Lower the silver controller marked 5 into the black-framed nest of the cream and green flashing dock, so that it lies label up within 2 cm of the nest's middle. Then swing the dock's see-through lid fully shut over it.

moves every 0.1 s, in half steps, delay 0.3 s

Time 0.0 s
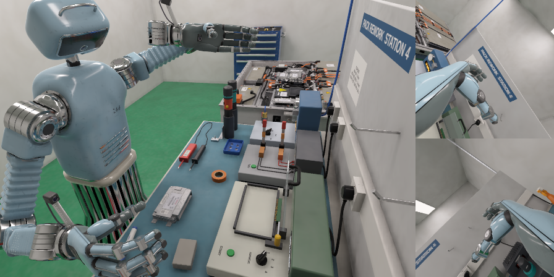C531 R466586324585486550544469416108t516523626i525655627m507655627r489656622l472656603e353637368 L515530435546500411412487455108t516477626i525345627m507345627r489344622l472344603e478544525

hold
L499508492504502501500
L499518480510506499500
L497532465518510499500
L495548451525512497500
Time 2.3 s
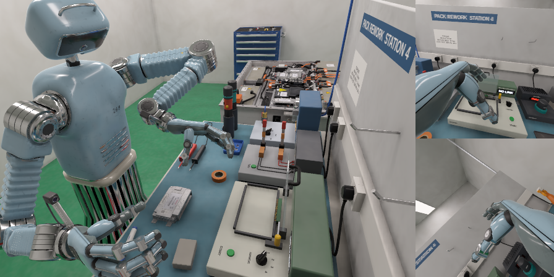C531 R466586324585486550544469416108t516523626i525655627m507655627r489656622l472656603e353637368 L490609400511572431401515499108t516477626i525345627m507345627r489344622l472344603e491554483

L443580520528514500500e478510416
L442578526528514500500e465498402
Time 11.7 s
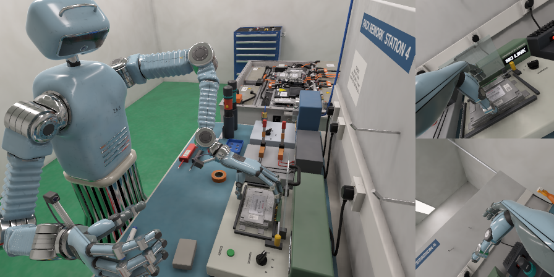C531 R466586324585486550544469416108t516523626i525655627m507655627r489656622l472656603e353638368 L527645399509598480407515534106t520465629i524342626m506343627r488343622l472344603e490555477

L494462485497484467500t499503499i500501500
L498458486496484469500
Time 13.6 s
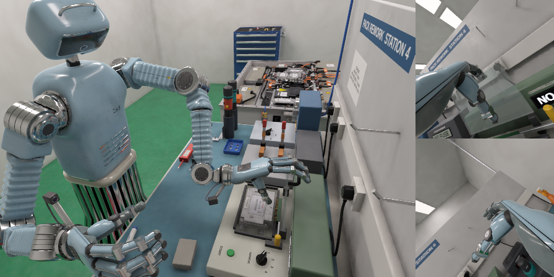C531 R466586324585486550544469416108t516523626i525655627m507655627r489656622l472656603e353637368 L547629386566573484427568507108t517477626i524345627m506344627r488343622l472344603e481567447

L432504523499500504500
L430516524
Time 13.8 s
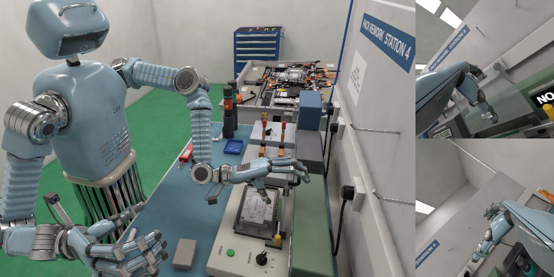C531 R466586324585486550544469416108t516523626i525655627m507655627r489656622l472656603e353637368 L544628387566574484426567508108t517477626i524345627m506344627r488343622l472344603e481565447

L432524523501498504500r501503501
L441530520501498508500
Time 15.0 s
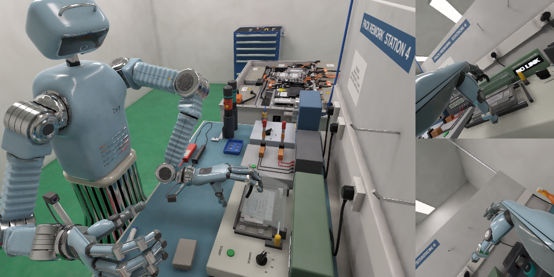C531 R466586324585486550544469416108t516523626i525655627m507655627r489656622l472656603e353637368 L515643397554583486417555509108t517477626i524345627m506344627r488344623l472344603e481569447

L496524501499500506500
L496524501499500504500
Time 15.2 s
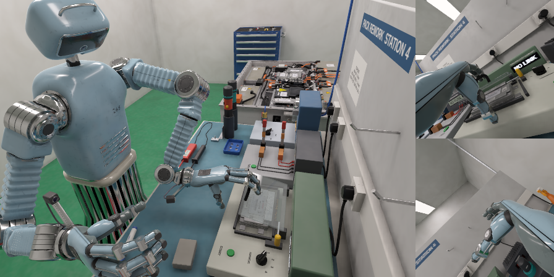C531 R466586324585486550544469416108t516523626i525655627m507655627r489656622l472656603e353637368 L513646397552584486416553509108t517477626i524345627m506344627r488344623l472344603e481570447

L496522501501500504500
L498518502501500504500
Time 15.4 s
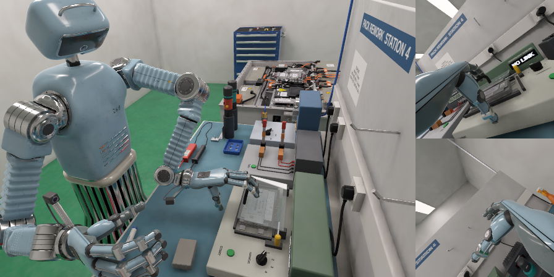C531 R466586324585486550544469416108t516523626i525655627m507655627r489656622l472656603e353637368 L512648397550586486415551509108t517477626i524345627m506344627r488344623l472344603e481572447

L500516502499500504500
hold
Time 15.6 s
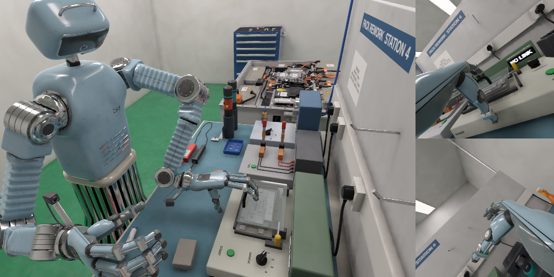C531 R466586324585486550544469416108t516523626i525655627m507655627r489656622l472656603e353637368 L512651397548586486414550509108t517477626i524345627m506344627r488344623l472344603e481574447

L498510500
L500508500l499504504
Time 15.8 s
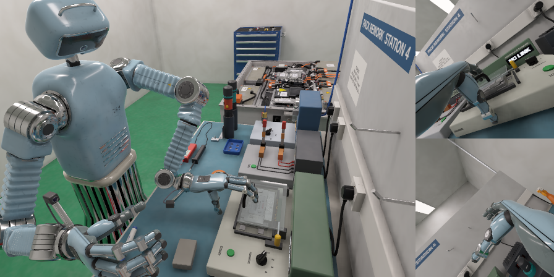C531 R466586324585486550544469416108t516523626i525655627m507655627r489656622l472656603e353637368 L512653397547587487413549509108t517477626i524345627m506344627r488344623l472343602e480575447

L500508502499500504500
L500504502l499506505
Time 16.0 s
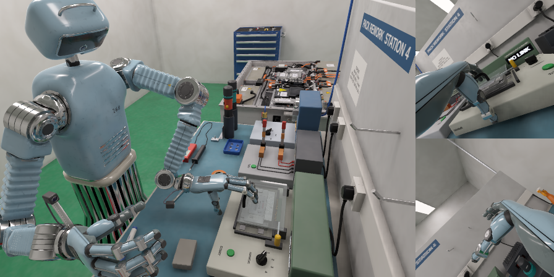C531 R466586324585486550544469416108t516523626i525655627m507655627r489656622l472656603e353637368 L512654398547587487413549509108t517477626i524345627m506344627r488344623l473341600e480575447

L500490500498500502500l499506506
L500472502498500500500
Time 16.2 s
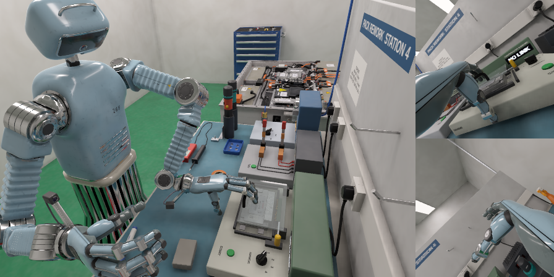C531 R466586324585486550544469416108t516523626i525655627m507655627r489656622l472656603e353637368 L512654397547587487413549509108t517477626i524345627m506344627r488344623l472341600e480575447

L495448505497500495500l500506505
L490430511497500492500l500500501
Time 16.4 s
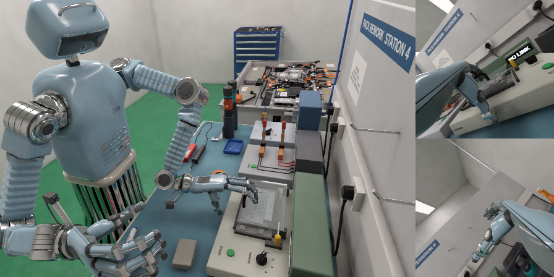C531 R466586324585486550544469416108t516523626i525655627m507655627r489656622l472656603e353637368 L512654398547587487413548509108t517477626i524345627m506344627r488344623l473342601e480575447

L481424518497500490500l500497498
L476422525498500488500l500496497
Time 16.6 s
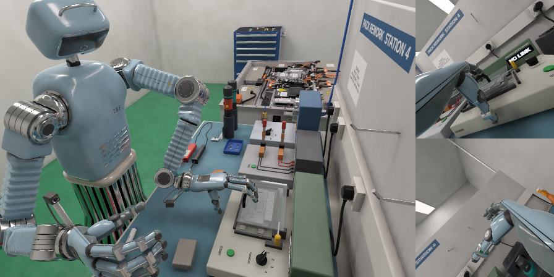C531 R466586324585486550544469416108t516523626i525655627m507655627r489656622l472656603e353637368 L512651398547587487413549509108t517477626i524345627m506344627r488344623l472346605e481573447

L471434530498500488500e488446484
Re500502502 L469450530499500490500e476444468
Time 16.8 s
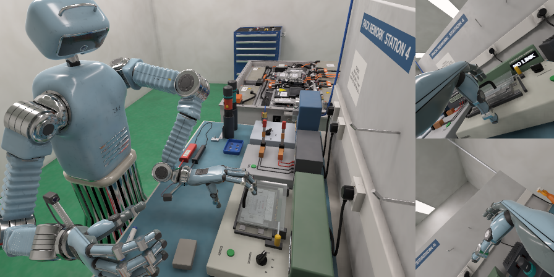C531 R466586324585486550544469416108t516523626i525655627m507655627r489656622l472656603e353637368 L511644399550585486415551509108t517477626i524345627m506344627r488344623l472348606e481568447

L474466525e474456468
L481478518501498496500e479472477
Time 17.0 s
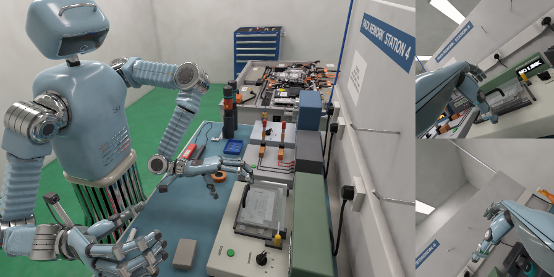C531 R466586324585485550544469416108t516523626i525655627m507655627r489656622l472656603e353637368 L508635401554583485417555509108t517477626i524345627m506344627r488344623l472345604e482562448

L492488511e486486484
hold
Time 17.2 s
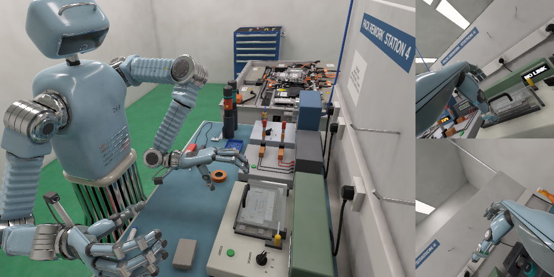C531 R466586324585486550544469416108t516523626i525655627m507655627r489656622l472656603e353637368 L505629404557581484419558509108t517477626i524345627m506344627r488344623l472345604e479556445

hold
hold
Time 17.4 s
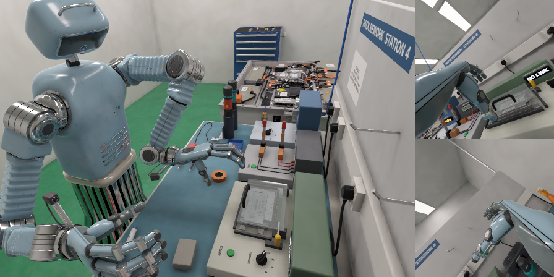C531 R466586324585486550544469416108t516523626i525655627m507655627r489656622l472656603e353637368 L503626406558580484420560508108t517477626i524345627m506344627r488344623l472345604e477553442

hold
hold
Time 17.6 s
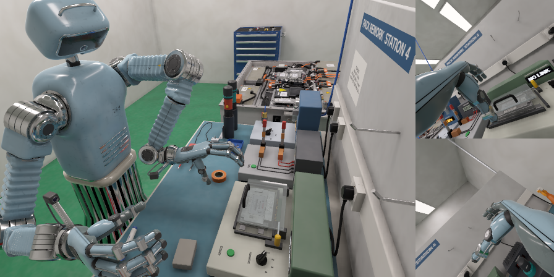C531 R466586324585486550544469416108t516523626i525655627m507655627r489656622l472656603e353637368 L503626407558580485420560508108t517477626i524345627m506344627r488344623l472345604e477552441

hold
hold
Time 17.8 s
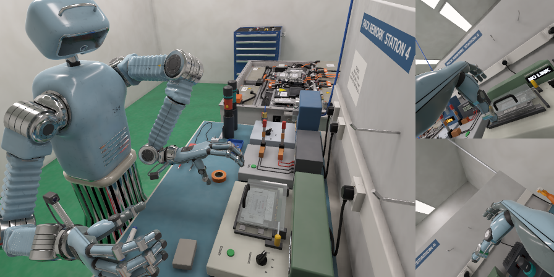C531 R466586324585486550544469416108t516523626i525655627m507655627r489656622l472656603e353637368 L503626407558580485420560508108t517477626i524345627m506344627r488344623l472345604e477552441

hold
hold
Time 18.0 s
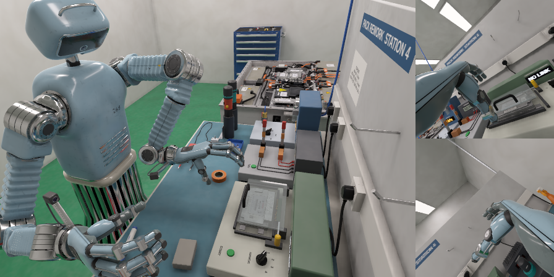C531 R466586324585486550544469416108t516523626i525655627m507655627r489656622l472656603e353637368 L503626407558580485420560508108t517477626i524345627m506344627r488344623l472345604e477552441

hold
hold
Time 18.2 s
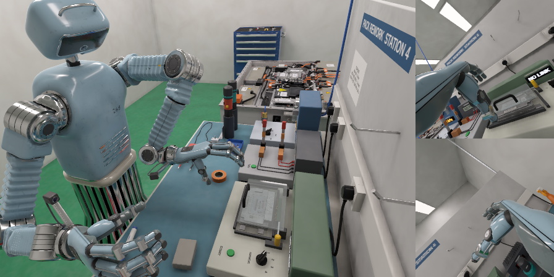C531 R466586324585486550544469416108t516523626i525655627m507655627r489656622l472656603e353637368 L503626407558580485420560508108t517477626i524345627m506344627r488344623l472345604e477552441

hold
hold
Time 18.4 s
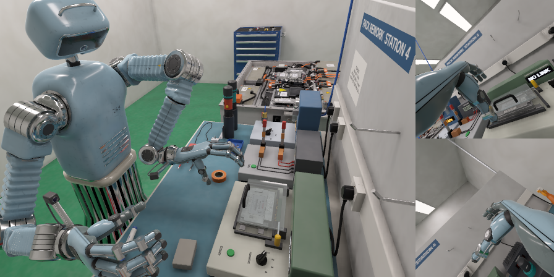C531 R466586324585486550544469416108t516523626i525655627m507655627r489656622l472656603e353637368 L503626407558580485420560508108t517477626i524345627m506344627r488344623l472345604e477552441

done
